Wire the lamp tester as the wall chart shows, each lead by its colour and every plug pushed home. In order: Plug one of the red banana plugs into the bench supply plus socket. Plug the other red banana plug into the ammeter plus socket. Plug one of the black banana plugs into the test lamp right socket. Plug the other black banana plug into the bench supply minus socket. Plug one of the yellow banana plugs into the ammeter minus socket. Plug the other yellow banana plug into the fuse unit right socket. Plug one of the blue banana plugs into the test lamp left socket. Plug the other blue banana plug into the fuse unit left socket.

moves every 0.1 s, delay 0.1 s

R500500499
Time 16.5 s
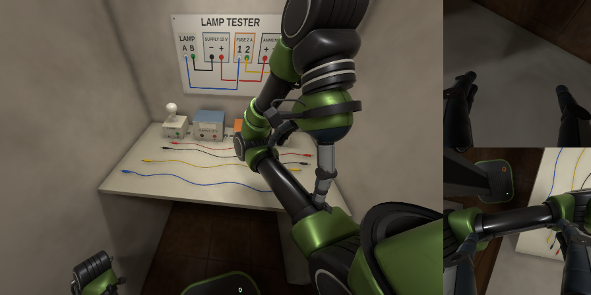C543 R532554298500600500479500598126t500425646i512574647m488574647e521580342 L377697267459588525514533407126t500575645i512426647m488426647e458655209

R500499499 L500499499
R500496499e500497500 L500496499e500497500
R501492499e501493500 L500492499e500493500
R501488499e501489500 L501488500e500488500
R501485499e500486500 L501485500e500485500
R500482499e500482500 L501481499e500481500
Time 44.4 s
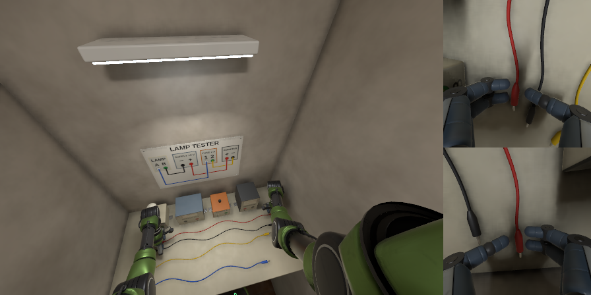C543 R577743352501600500482501598019t500481628i512517630m488517631e556649294 L410743313499600499531499405018t500519628i512483630m488483630e430655254

Rt500503501i500495500m500495500 Lt500497501i500505500m500505500
Rt500503501i500495500m500495500 Lt500496501i500505500m500505500
Rt500503501i500495500m500495500 Li500505500m500505500
Rt500503501i500495500m500495500 Lt500497501i500505500m500505500
Rt500503501i500495500m500495500 Lt500497501i500504500m500505500
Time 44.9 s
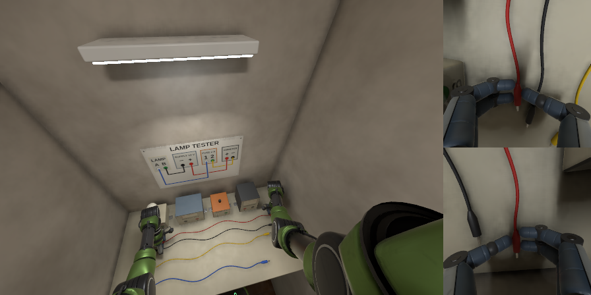C543 R577743352501600500482501598008t500485628i512510630m488510630e556648294 L410743313499600499531500405008t500515628i512490630m488490630e430655254

Rt500498501i500495500m500500501 Lt500501501i500499500m500500499
Rt500501500i500499499m500499499 Lt500497499i500502499m500502499
Rt500505498i500497498m500496498 Lt500494497i500505497m500505497
Rt500509495i500495496m500494496 Lt500491495i500507496m500507496
hold
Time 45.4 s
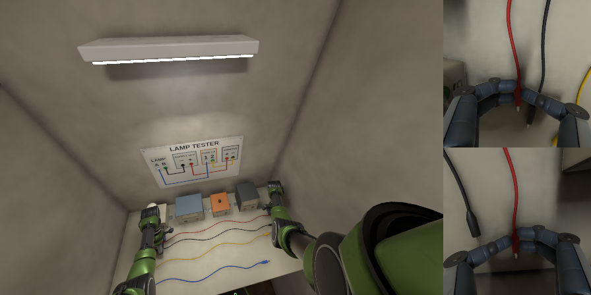C543 R577743352501600500482500598005t500486627i512508629m488508630e556648294 L410743313499600500531500405005t500513627i512491629m488491630e430655254

Rt500508496i500494497m500493497
R500501498
R500498498 L500498498502501501500t500493497
R500494498 L500494498503501501500
R500489498 L500490498506501502500
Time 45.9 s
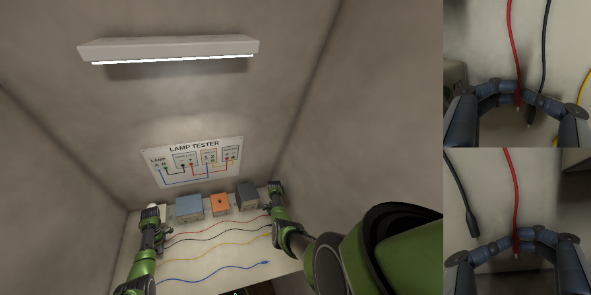C543 R577743351501600500482500598005t500486627i512508629m488508630e556649292 L410743312498600501530502405004t500513627i512491629m488491629e431656251

R500486499 L500488498507500502500
R500489498 L500491497506500502500
hold
L500498499
hold
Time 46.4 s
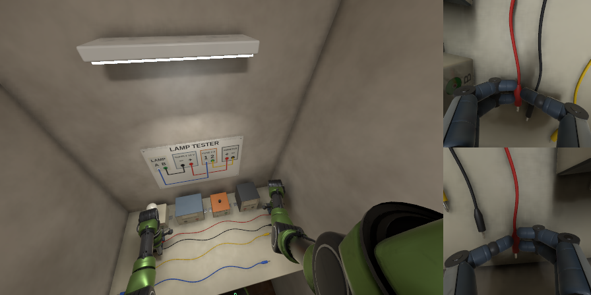C543 R577739351501600500482500598005t500486627i512508630m488508630e555650291 L410740312496600508530509405004t500513627i512491629m488491629e433657246

hold
hold
hold
R494490494502495500500 L506491499505505501500
R488480489504488499500 L512482500510510503500
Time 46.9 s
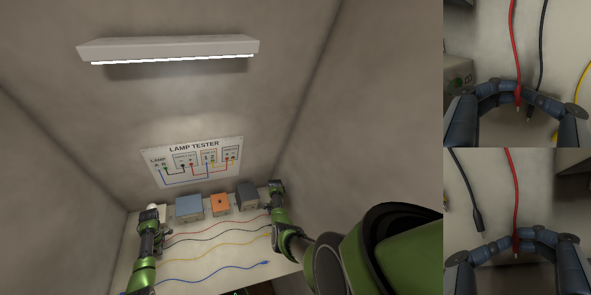C543 R577739350501600500481500598005t500486627i512508630m488508630e555651289 L411739312496599509529510405004t500513627i512491629m488491629e433657244

R480472484506479499500 L522473502513520504500
R476471482507473500500 L529469503512528504500
R473478485502469501500 L532476505507534503500
R473488490496467502500 L533487506501536502500
R474497495495466501500 L533496508497536501500
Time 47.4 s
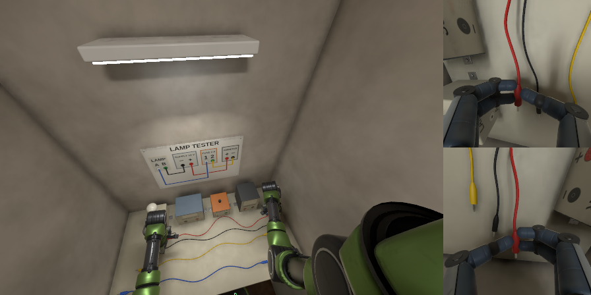C543 R566728346499600505445495583005t500486627i512508630m488508630e548657273 L423729315499597524488524404004t500513627i512491629m488491629e438659234

R475500496497465501500 L533500510495536501500
R476500494500465502500 L534500509493536501500
R476499493501465502500 L535499507493536501500
R476499491501465502500 L535499506494536501500
R476499492502465502500 L535499507496536500500
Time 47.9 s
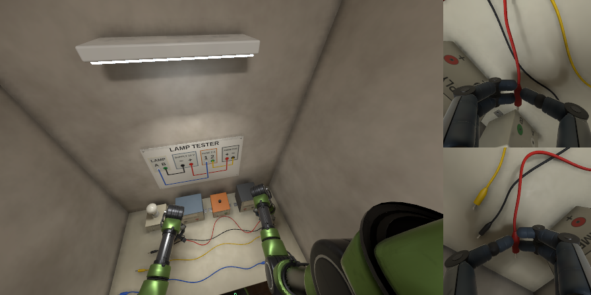C543 R555729343495600501410495543005t500486627i512508630m488508630e546658264 L438729318507599513438515423004t500513627i512491629m488491629e439658239

R476500494502465502500 L535500507498537500500
R475501495502465503500 L534500509501537499500
R471505499501465502500 L535504512502537499500
R468509503502467502500 L536509517502535499500
R467514507502473502500 L532513522501529500500
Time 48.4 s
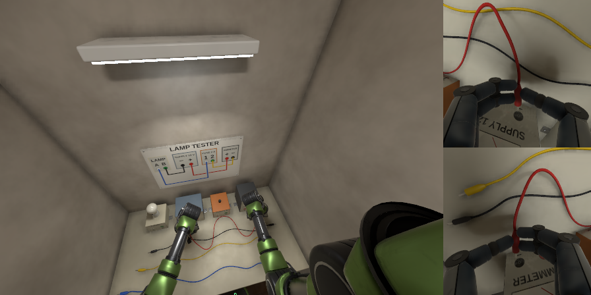C543 R543730342492600500401492491005t500486627i512508630m488508630e545659257 L454730323513599506406515468004t500513627i512491629m488491629e442658243

R471516509501481502500 L525515523501521500500
R480512508501489501500 L515511516501512499500
R490506505 L508506508
hold
L500500499
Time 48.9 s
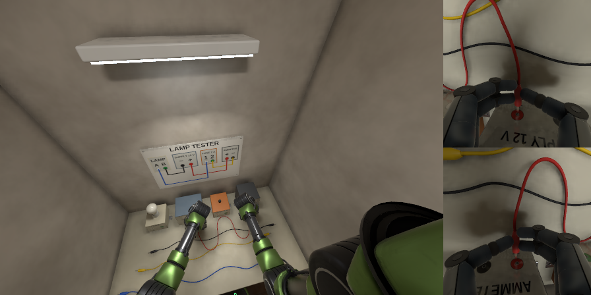C543 R535735345491600499404491473005t500486627i512508630m488508630e544658259 L461734329515599504402515487004t500513627i512491629m488491629e445656249

hold
hold
hold
hold
hold
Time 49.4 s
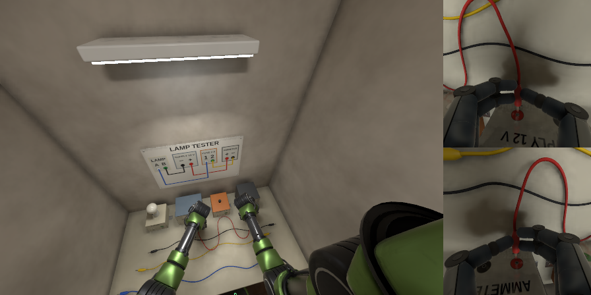C543 R535735345491600499404491473005t500486627i512508630m488508630e544658259 L461735330515599504402515487004t500513627i512491629m488491629e445656249

R499499502500499501500 L499499501500501501500
R498499505 L498499504500502501500
R498499507 L498499506500502501500
R498499507 L498499507
R498499507 L498499506
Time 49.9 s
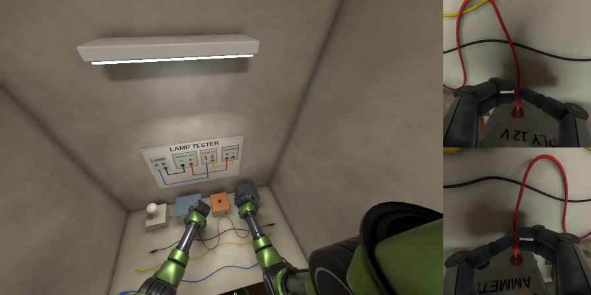C543 R535735348490599499404490472005t500486627i512508630m488508630e544658261 L461734332514599504402514489004t500513627i512491629m488491629e445656251

R498499506 L498499506
R498499506 L498499505
R498498506 L499498506
R498498507 L499498507
R498498508 L498499508
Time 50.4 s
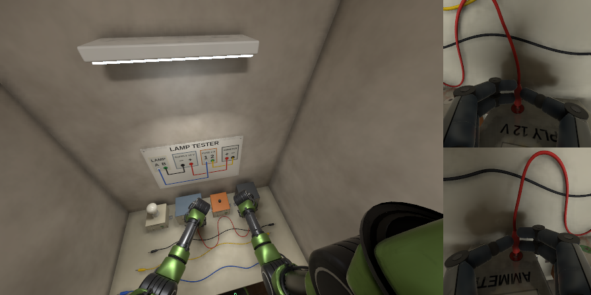C543 R534734351490599499404490472005t500486627i512508630m488508630e543658265 L460734335514599504402514489005t500513627i512491629m488491630e446655254

hold
hold
hold
R499499504t500510495i500492496m500491495 L500498503501500500500t500490494i500508496m500509495
Rt500515491i500488493m500487492 L499499504t500485490i500512493m500513492
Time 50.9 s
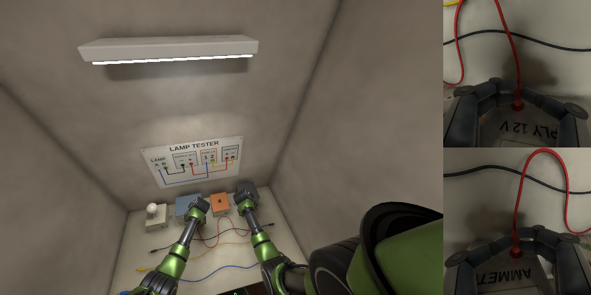C543 R534735351490599499404490472004t500487627i512508630m488508630e543658266 L460734335514599504402514489004t500512627i512491629m488491630e446655255

R498499506501500500500t500515490i500487492 L499499506502500500500i500513493
R497499508502500500500t500515490m500486492 L499498508503500500500t500485490m500513492
R497498510503500501500 L498498510503500501500
R497498512503500501500 L498498511503500501500
R497498513503500501500 L498498513503500501500m500514492
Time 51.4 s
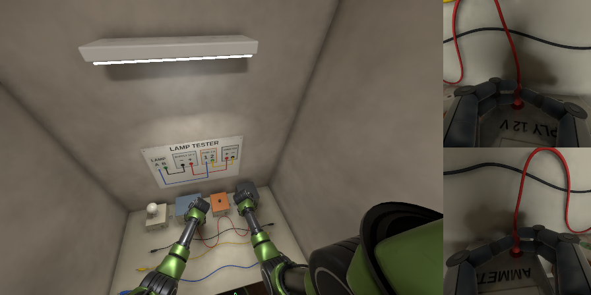C543 R533735353489599501404490472003t500488626i512508630m488508630e542658267 L459734337513599506402514489003t500511626i512491630m488491630e445655256

R496499513 L498498513503499500500
R497499511502500500500 L499499511
Li500514491
hold
hold
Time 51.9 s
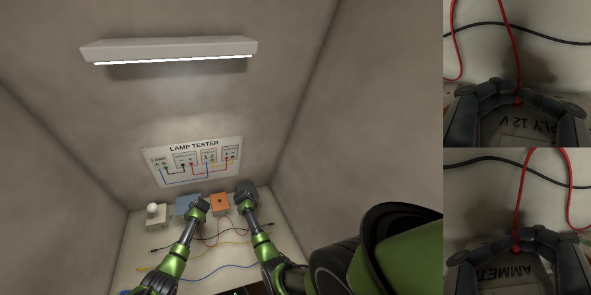C543 R533735354489599504404490472003t500488626i512508630m488508631e543658267 L459734339513599508402513489002t500510626i512491630m488491630e446655257

R498499505t500513492i500488493m500488492 L500499504t500489492i500512492m500512492
R500499500t500504497i500497497m500497496 L500499499500500501500t500497498i500503496m500503496
R500500499t500494502i500508500m500508499 L500499498t500507503i500493500m500493500
Rt500491503i500511501m500511500 Lt500511504i500489501m500489501
R499499499t500490504i500512501m500512501 Lt500512504i500489501m500488501
Ri500507501m500507501 Lt500507502i500493501m500493501
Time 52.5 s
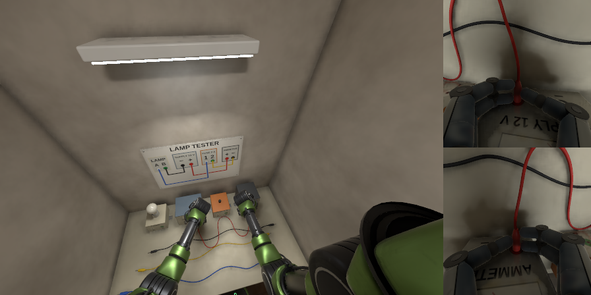C543 R534735352489599505404490472021t500480629i512518630m488518630e544658262 L459734336512599508401513488020t500520629i512482631m488482631e446655253

R500499498499500500500t500498500i500502500m500502500 Lt500502500i500498500m500498500
R500499499
Rt500501500 L500500499t500499500
hold
R500497498 L500497499
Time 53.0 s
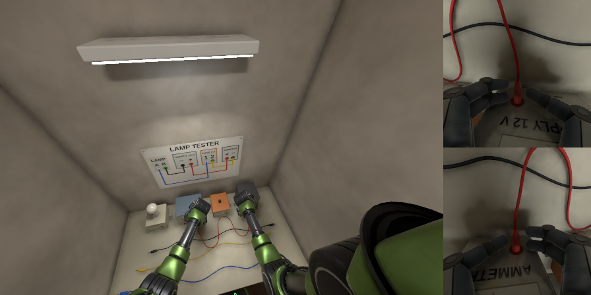C543 R534734352489599504404490472025t500478629i512520630m488520630e543658263 L459734336512599508401513488025t500521630i512480631m488480631e446655253

R501494497 L500494497
R502489495 L499489494
R504485493500501500500 L498486491
R509486490500506500500 L492486489500494499500
R516488489500514501500 L485488486500487499500
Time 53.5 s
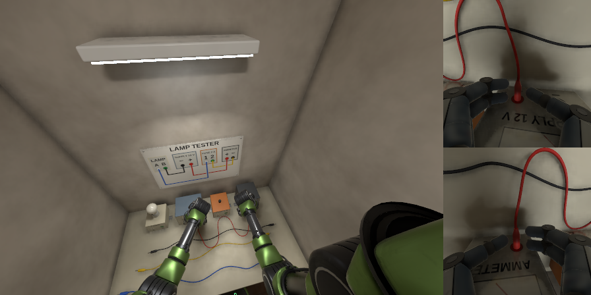C543 R535731350489599504404490473025t500479630i512520630m488520630e544658260 L459731334512599508402513488024t500521630i512480631m488480631e445656250

R523491489499523501500 L475491484500477499500
R526492489499529501500 L468493480500471499500
R525495489499533501500 L463496478501467498500
R522498489499534501500 L462498477501466498500
R521499490499535501500 L462499477500465498500
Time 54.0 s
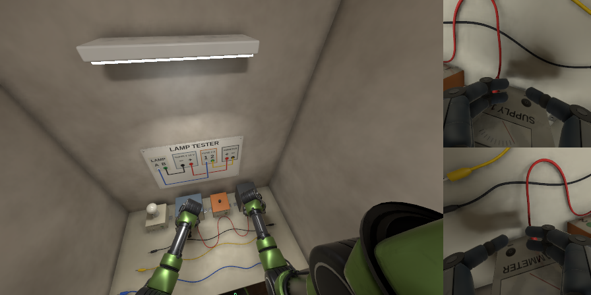C543 R545727346489599508401488511025t500479630i512520630m488520630e545658258 L447727327510599514413515452024t500521630i512480631m488480631e440658242

R520499490499535501500 L462499477500465499500
R520499491499535501500 L463499477500465499500
R520499491499534501500 L463500476501466498500
R520499492499534501500 L463500476502466498500
R520500491499534501500 L462500476504466498500
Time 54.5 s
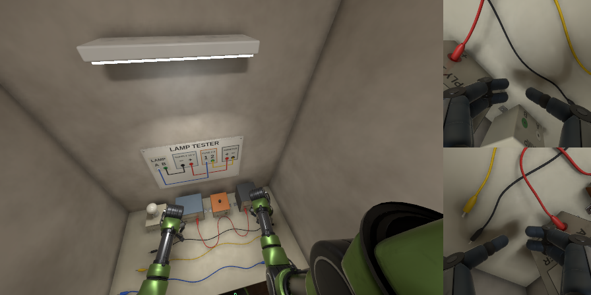C543 R554727342492599512421486560025t500479630i512520630m488520630e546658260 L430727317504598519450518415024t500521630i512480631m488480631e438658235

R520500490501534502500 L462499476505466499500
R521501489502534502500 L462500476505466499500
R524506488502534502500 L462506476502466498500
R526513488500533501500 L462513477499468497500
R526519489498527501500 L467519480496474497500
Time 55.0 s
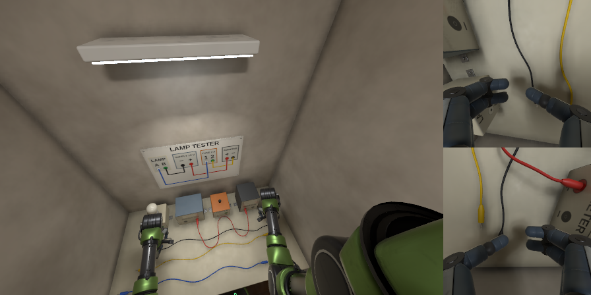C543 R563729338497599517462483591025t500479630i512520630m488520630e547658260 L413728308496597524500524403024t500521630i512480631m488480631e438659229

R523520492497519501500 L474521485495481498500
R515515494497511501500 L484515491496489499500
R508508496 L492508496
L498502498500498500500
hold
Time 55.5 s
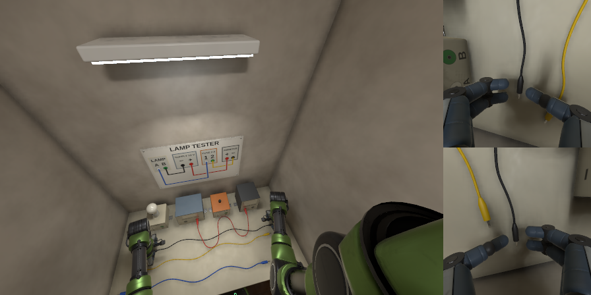C543 R571735335499599514485486598025t500479630i512520630m488520630e549658263 L404735302494598518523519404024t500521630i512480631m488480631e437659232

R500499498500500500500
hold
hold
R500506500497500499500 L500507499496502499500
R501513500494500499500 L500514498492503498500
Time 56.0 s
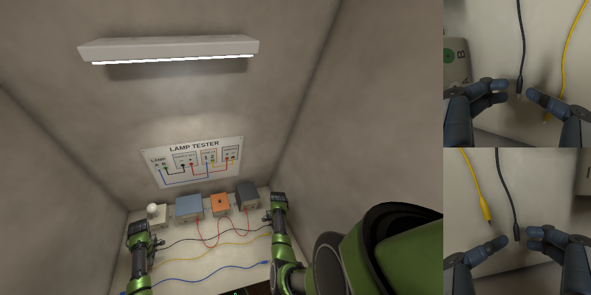C543 R571736335499599513485487598025t500479630i512520630m488520630e549658264 L404736303494598517522518404024t500521630i512480631m488480631e437659232

R501518500492500498500 L500519498488504497500
R501519499491500498500 L500519499488504497500
R500516499493500499500 L499516499490503498500
R500511499495500499500 L499512498492502498500
R500506499497500500500 L500506498495501499500
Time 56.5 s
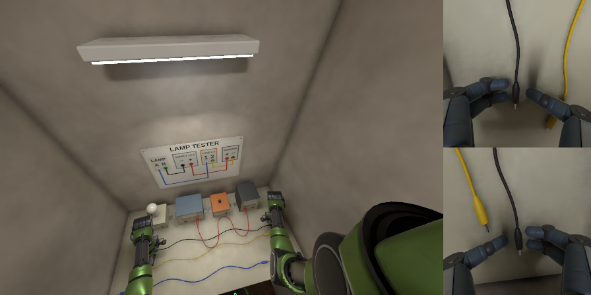C543 R571743335501600501485499599024t500479629i512520630m488520630e551656272 L404743302498600501518501402023t500520629i512480631m488480631e432657243

hold
Lt500502502
hold
Rt500498502 Lt500503502
Rt500502502i500496501m500496501 Lt500498502i500504500m500504500
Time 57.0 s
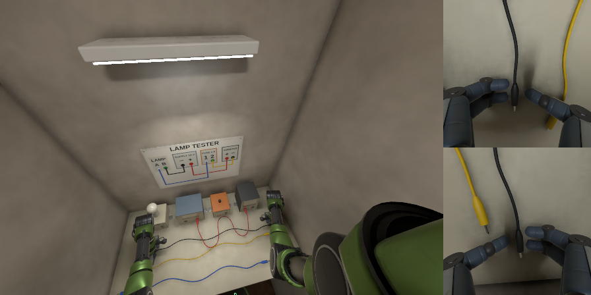C543 R571743335501600499485501599023t500480628i512520630m488520630e551656275 L404743302499600499517499402022t500520628i512480630m488480630e431657246

Rt500503502 Lt500497501m500505500
Ri500495500m500495500 Li500504500m500505500
Rt500504501i500495500m500495500 Lt500497501i500504500m500505500
Rt500504501i500495500m500495500 Lt500497501i500504500m500505500
Ri500495500m500495500 Li500504500m500505500
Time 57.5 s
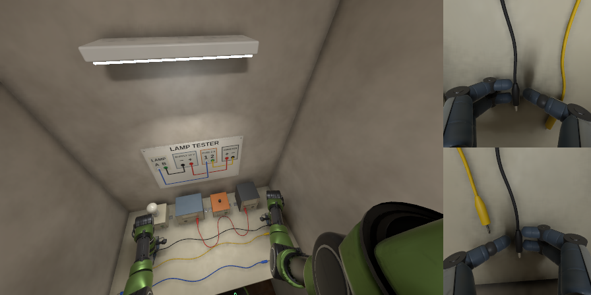C543 R571743336501600499484501599011t500484628i512513630m488513630e551656275 L404743302499600499517499402011t500515628i512487630m488488630e432657246

R500504501t500503501i500495500m500495500 Lt500497502i500504501m500505501
Rt500503501i500495500m500495500 Lt500497502i500504501m500505501
Rt500498501i500495500m500500501 Lt500502501i500504500m500500501
Rt500501500i500499499m500499499 Lt500499500i500501499m500501499
Rt500505498i500497498m500496498 Lt500495498i500504498m500505497
